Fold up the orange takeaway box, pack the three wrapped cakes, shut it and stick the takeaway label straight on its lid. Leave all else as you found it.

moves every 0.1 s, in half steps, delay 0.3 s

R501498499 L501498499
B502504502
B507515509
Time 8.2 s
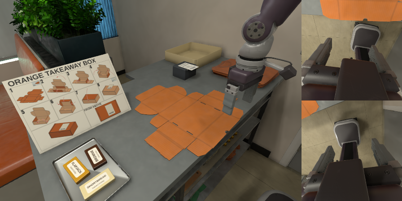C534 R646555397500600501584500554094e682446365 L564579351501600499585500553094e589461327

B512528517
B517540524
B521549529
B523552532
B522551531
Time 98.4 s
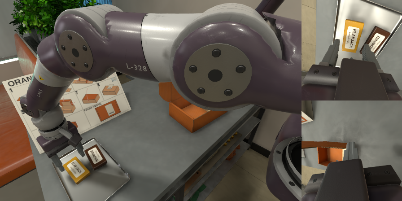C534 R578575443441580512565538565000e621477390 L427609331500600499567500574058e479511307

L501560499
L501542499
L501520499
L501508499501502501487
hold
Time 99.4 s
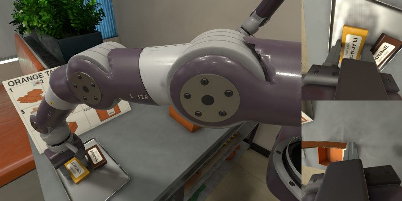C534 R578575443441580512565538565000e621477390 L427622331500600500568500574049e478524307

hold
hold
L503478497
L504456499
L513428504500502500500
L527412513500504500500
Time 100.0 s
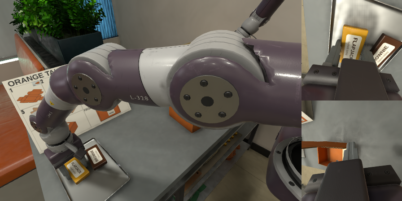C534 R578575443441580512565538565000e621477390 L427622331501600500568500574049e478524307

L556426529500506500500
L586454544499506499500
L599474552499506499500
L600480553500506497500
L600482553500506497500
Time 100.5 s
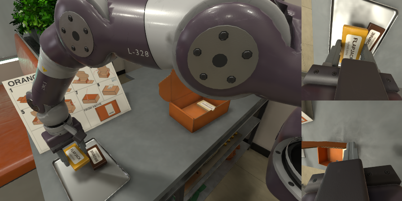C534 R578575443441580512565538565000e621477390 L433606334499600500569500572049e482504309

L600482553500508497500
L600480553500508497500
L601480552501506499500
L600482553501506499500
Re499504501 L600482553500508497500e553474540
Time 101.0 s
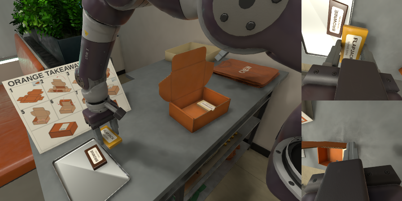C534 R578575443441580512565539565000e621477390 L459600348500600499573501568049e494490319

L600484547500508497500
L606486542501506499500
L610490526501506499500
L612494516501506499500
L607496523500506497500
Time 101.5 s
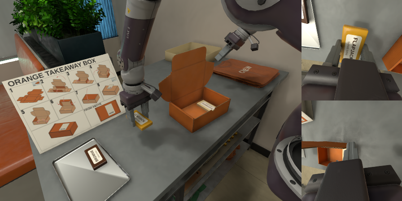C534 R578575443441580512565539565000e621477390 L485596361500600499578501563049e510481329

L602498540499508499500
L596500557499508499500
L589500567501506499500
L587498574503506497500
L587498574503506497500
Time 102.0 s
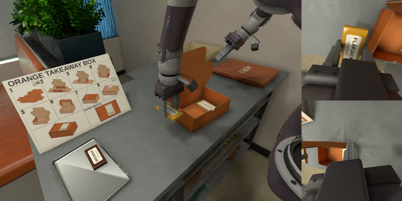C534 R579575443441580512565539565000e621477390 L513594369499600499581501559049e527477335

L586498573501504499500
L583504570501502499500
L569528558
L551556543
L527568524
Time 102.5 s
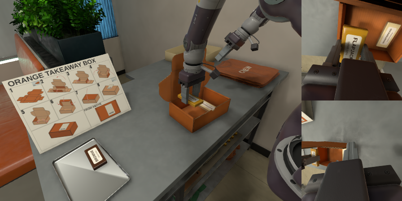C534 R579575443441580512565539565000e621477390 L536594388499600499584501555049e542484344

L510568507
L501566499
L500564497
L500554500
L503542500
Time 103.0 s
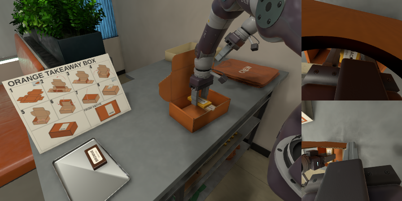C534 R579575444441580512565539565000e621477390 L548608398500600499584501554049e549499351

L504526501
L504516501500500500510
L501506499500500500506
hold
L500498497
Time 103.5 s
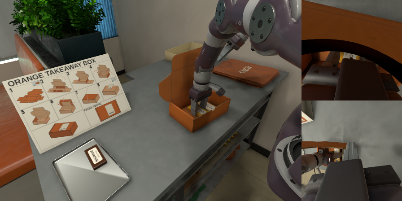C534 R579575443441580512565539565000e621477390 L549621399500600499584500554049e549511353

hold
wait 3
L499498496
L496498496
hold
hold
